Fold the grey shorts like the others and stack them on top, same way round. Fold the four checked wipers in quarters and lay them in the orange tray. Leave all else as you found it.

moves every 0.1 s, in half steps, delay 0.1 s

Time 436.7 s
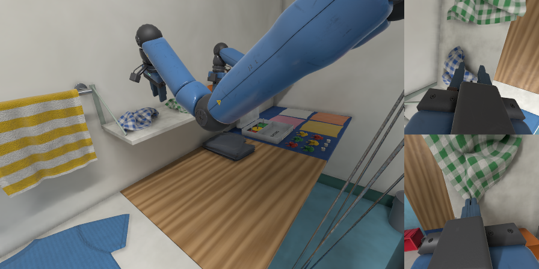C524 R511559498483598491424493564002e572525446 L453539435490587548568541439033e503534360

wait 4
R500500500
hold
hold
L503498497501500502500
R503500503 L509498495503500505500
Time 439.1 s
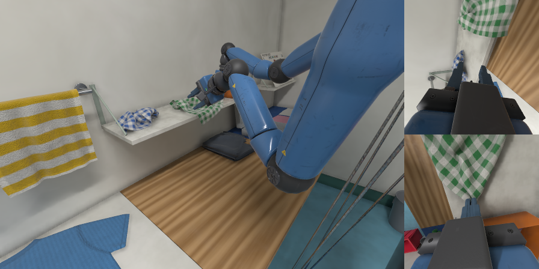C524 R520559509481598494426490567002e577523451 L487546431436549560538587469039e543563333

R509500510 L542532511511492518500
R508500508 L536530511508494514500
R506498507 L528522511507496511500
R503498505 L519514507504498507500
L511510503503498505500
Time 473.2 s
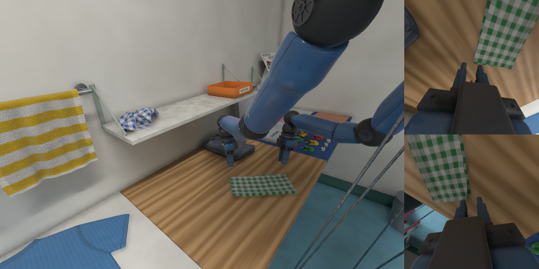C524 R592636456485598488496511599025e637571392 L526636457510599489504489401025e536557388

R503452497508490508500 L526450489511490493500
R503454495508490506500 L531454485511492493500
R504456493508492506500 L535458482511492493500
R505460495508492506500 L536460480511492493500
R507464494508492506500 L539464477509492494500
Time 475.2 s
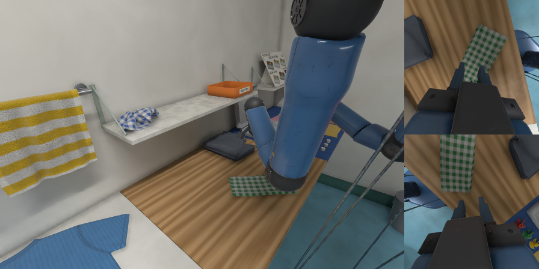C524 R598607450468595505473486595033e646576376 L559607439525595521526514405033e547575351

hold
B500497504
B500492511
B499487519
B499482526
B499477533
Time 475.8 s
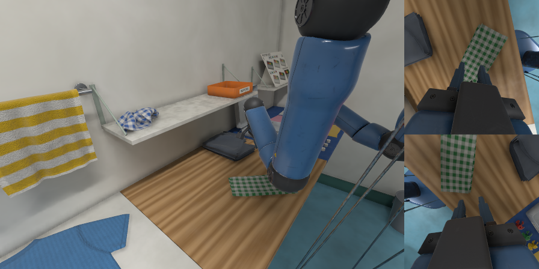C524 R596607450468595504470486594033e647576378 L558607438524595522530514405033e550575349

B499472540
B499468546
B499464552
B500460557
B500457562
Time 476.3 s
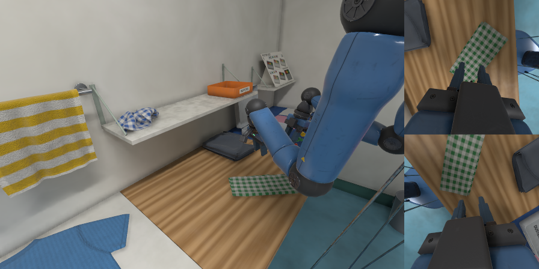C524 R592607451468595498453486587033e656576392 L556607433520595526547514413033e566575344

B500454566
B499451571
B500449574
B500447577
B500445579
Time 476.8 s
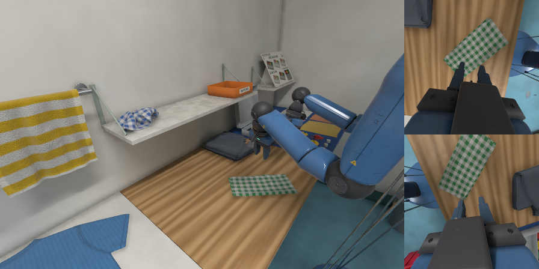C524 R585607452469595490434486574033e661576408 L556607426513595530566514426033e584575341

B500444580
B501444580
B501445581
B501445581
B500445579
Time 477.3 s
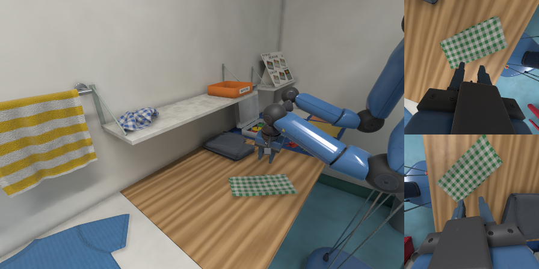C524 R577607451474595481414486549033e662576432 L557607416503595532586514450033e610575345

B500447577
B500449574
B500451571
B499453567
B499456563
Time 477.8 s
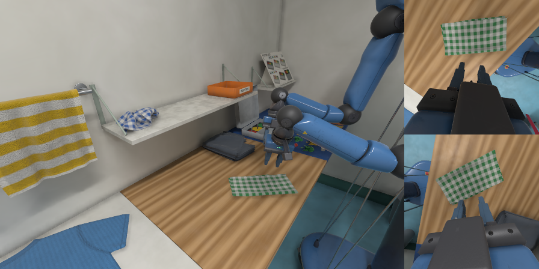C524 R570607447480595474404486522033e657576455 L561607409493595532596514478033e633575356

B500460558
B500464553
B499468547
B499473540
B499477533
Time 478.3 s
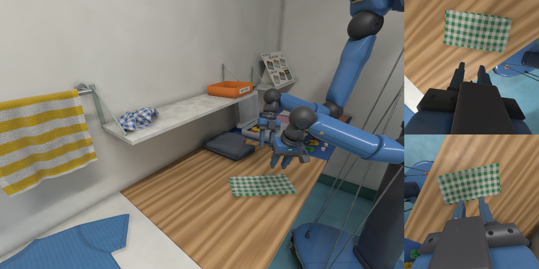C524 R565607444486595471401486501033e649576469 L565607404487595529599514499033e646575368

B499482526
B499486520
B499491513
hold
hold
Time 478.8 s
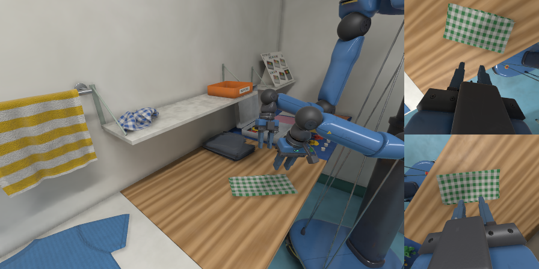C524 R563607442489595469401486491033e644576475 L567607402484595528599514509033e652575374

hold
hold
hold
hold
hold
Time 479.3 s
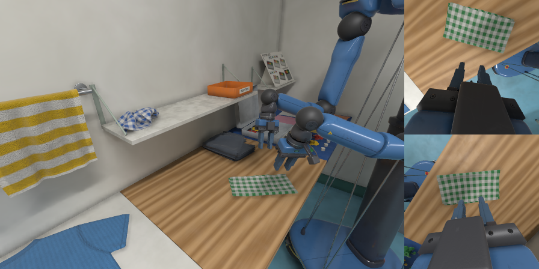C524 R563607441489595470401486491033e644576475 L567607401484595528599514509033e652575374

R500506500e500506500 L500506500e500506500
R500518500e500518500 L500518500e500518500
R500532500e500532500 L501532498e500532500
R499542498e502540499 L500542500e502540499
R500552500e504542501 L500552500e502542499
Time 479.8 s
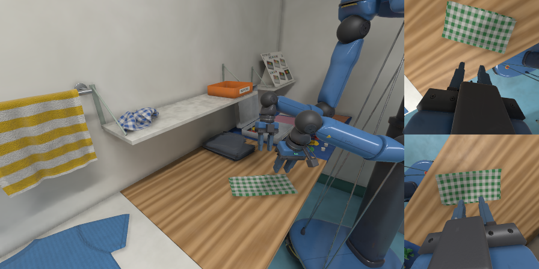C524 R563612441489595470401486491033e644580475 L567612401484595528599514509033e652579374

R500546500e502540501 L500546500e502540499
R500538500e500540500 L500538500e500540500
R502536499e500540500 L500536500e500540500
R502540499e500540500 L500540500e500540500
R500540500e500540500 L500540500e500540500
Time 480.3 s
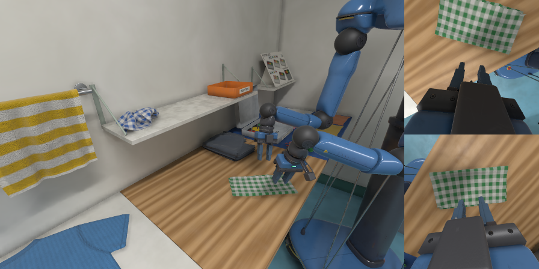C524 R563624441489595470401486491033e645591475 L567624401484595528599514509033e652591374

R500540500e500540500 L500540500e500540500
R500538500e500540500 L500538500e500540500
R500536500e500540500 L500536500e500540500
R500536500e498540501 L500536500e500540500
R500530500e498540499 L502530499e498540501
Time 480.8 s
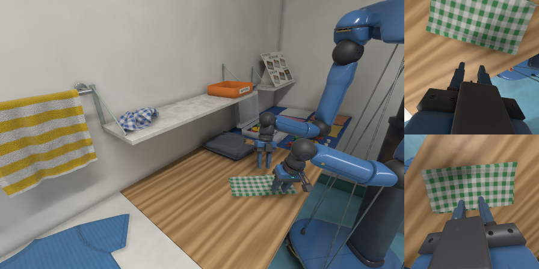C524 R563636441489595470401486491033e645602475 L567635401484595528599514509033e652602374

R500518500e496530499 L502518499e498530501
L500506500
hold
hold
hold
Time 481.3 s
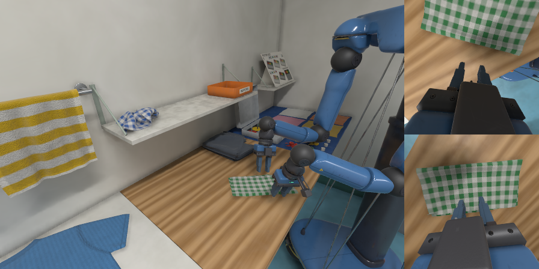C524 R563640441489595470401486491033e644608475 L567640401484595528599514509033e652608374

hold
R496500501 L497500503
R490500503 L489500507
R483500505499500498500 L481500513499500498500
R477500506501500496503 L472500520501500496503
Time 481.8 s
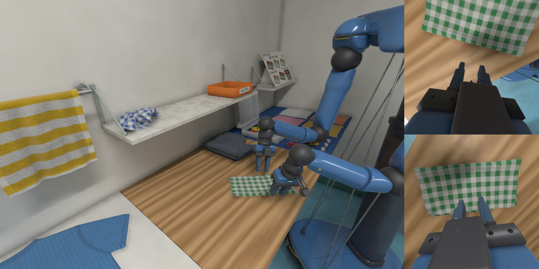C524 R562640442489595470401486491033e643608475 L565640402484595528599514509033e651608374

R467500507501502496500 L463500524501502496500
R457502510501502496500 L454502529501502496500
R453502511500502494500 L448502531500502494500
R453502509500502494500 L447502533500502494500
R451502509500502494500 L449502532500500494500
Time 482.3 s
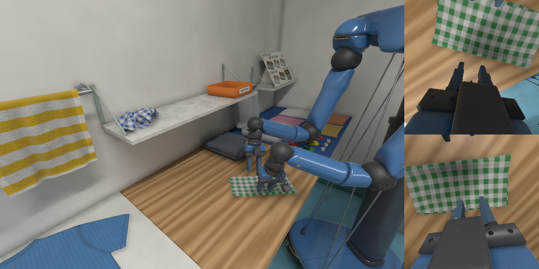C524 R551640444494595470401492492036e632605474 L553640410490595529599508507036e637604378

R451504511500502494500 L448502531500500494500
R451506509500502494500 L448504529500502494500
R450508507500502492503 L448508529500502494503
R450510507502502491500 L447512525500502492500
R450514507502504491504 L446514523501502489504
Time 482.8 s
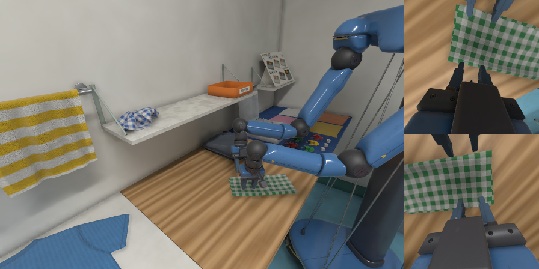C524 R537642446501595470400499494037e616599473 L538642418497596529600501506036e619594383

R454522504500504492500 L452522515502502491500
R461530502500502494500 L463532508500502494500
R475534500 L478536502
R487532499 L489532499
R496522499 L495524497
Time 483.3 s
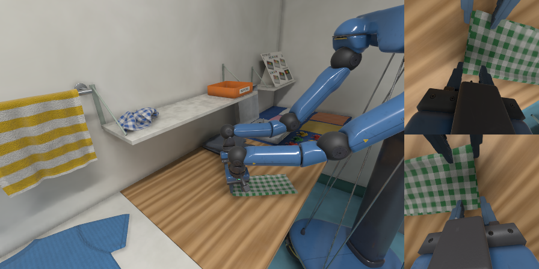C524 R527650447507595471400506496040e603589473 L528650421504595530600494504040e602578387

R498512501 L498514499
R498506501
R500502500
L500500500
hold
hold
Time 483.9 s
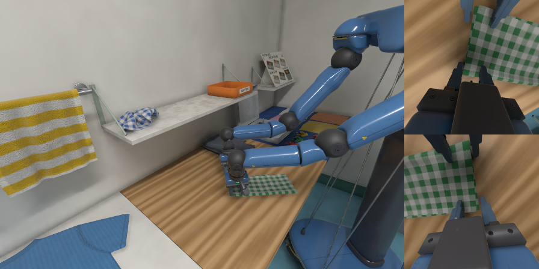C524 R526653447506595471400505496040e602588472 L527653421504595529600495504040e600575387

L496498499
L494498500
L494498500
hold
hold
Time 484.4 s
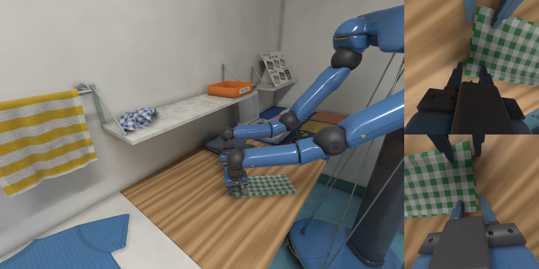C524 R526653447506595471400505496040e602588472 L526653421504595529600495504040e598573387

hold
R500500500 L502500501
R500504500 L502504501
R500504500 L500506500
R500504500 L500506500
R500504500 L500504500
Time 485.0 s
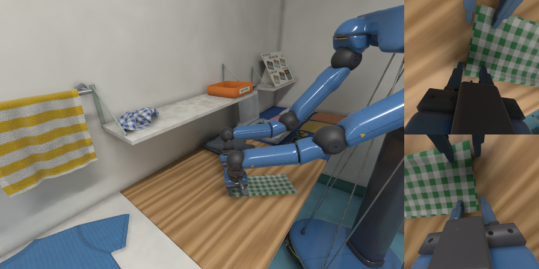C524 R526654447506595471400505496040e601588472 L526654421504595529600495504040e598573387

R502506499 L502506499
hold
R500506500
R502508501499500498493 L502506499499500498494
R504506501 L504506501
R508506500500500500487 L508506500499500498487
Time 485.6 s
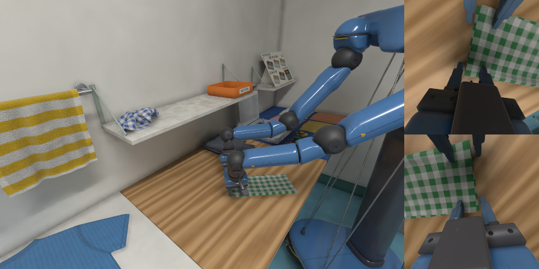C524 R526654447506595471400505496040e601588472 L526654421503596529600495504040e598572387

R511508501 L510506499
R511506501501500498480 L513506501499500498480
R508506500 L513506501
R506508498500500500490 L508506500501500498490
R506508500500500500490 L508506500501500498490
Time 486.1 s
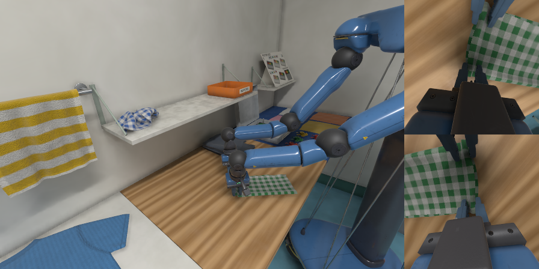C524 R528654447506596471400505496020e603589472 L528654421503596529600495504020e600576387

R506508500500500500496 L508508500500500500496
R508508500 L508508500
R510508499 L508508500499500498495
R511508501 L510508499499500498495
hold
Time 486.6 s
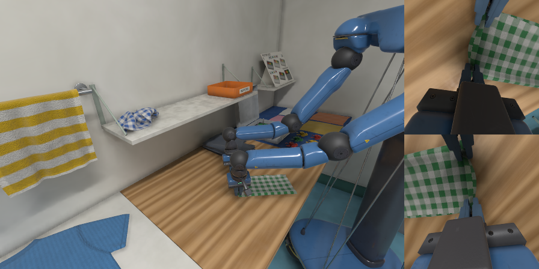C524 R529654447506596471400505496009e605591473 L529654421503595530600495504009e603579387

hold
R504510499
L504508499
hold
hold
R504508501
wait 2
R504504499 L504502499
R504496501500500500500 L506494498500500500500
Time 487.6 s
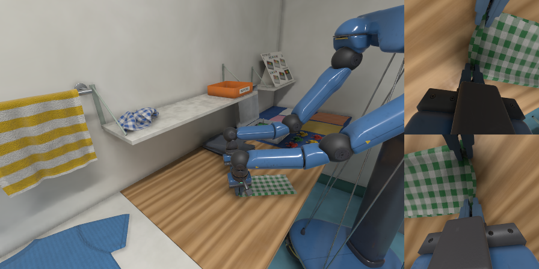C524 R530654447506596471400505496009e606592473 L530654421503595530600495504009e604580387

R506482500499500502500 L506480500501500502500
R510466499499500504500 L510464499499500504500
R518452499500500506500 L518450499500500506500
R527446499500500508500 L527446501500500508500
R533446499501500512500 L532446502499500513500
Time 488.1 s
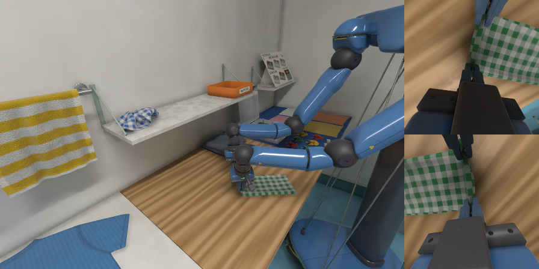C524 R532647447503596471400502496009e610595473 L532646421501596529600498504008e610586386

R537450498500500515500 L537450500500500515500
R543456499498500515500 L543454499500502516500
R547460498498500517500 L549460499500502516500
R553470498499500519500 L556470499498500517500
R558482499501500518500 L558482501499500519500
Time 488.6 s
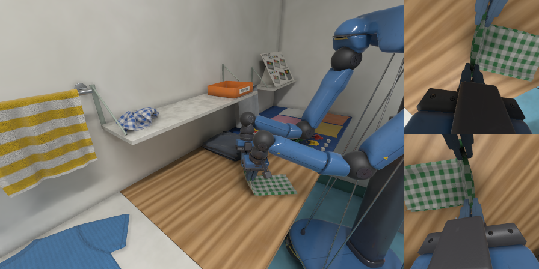C524 R543633447489595470401487496008e625603474 L543633421487595529599513504008e626598384

R560492498500500516495 L561492502501500518500
R562500498498500517500 L562500500501500518500
R562504498498500517500 L562504500498502517500
R562506498498500517500 L562506500498502517500
R560508500499500519500 L562508500501500518500
